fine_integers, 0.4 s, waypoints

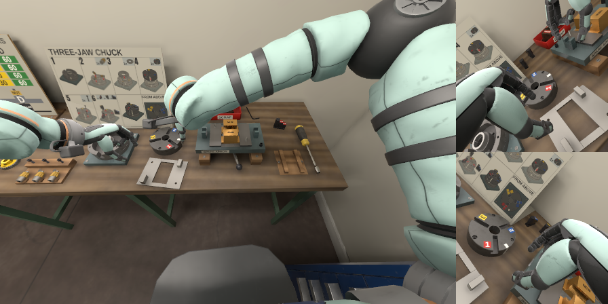R 486 95 156, 1 22 -98, 99 11 3, 22, tips 13 16 104, 13 64 105, 5 36 62. L 431 235 153, -5 -24 -97, -96 27 -2, 25, tips 13 -13 104, 13 -65 105, 5 -36 62. Base. Camera 155 -6 490, 59 -7 -80, -9 -100 2
48627,9541,15580,-19870,-22338,-2527,2199,1300,1556,10415,1314,6386,10502,517,3643,6200,43059,23500,15315,17857,-23485,2404,2545,1276,-1284,10438,1291,-6531,10542,532,-3647,6190,0,0,0

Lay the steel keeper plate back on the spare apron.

46611,13171,10449,-22982,-18710,-3040,2528,1294,1313,10451,1213,6543,10550,516,3664,6309,41415,25025,8789,18378,-22737,2426,2522,1284,-1271,10437,1271,-6568,10462,533,-3631,6141,-13,15,2
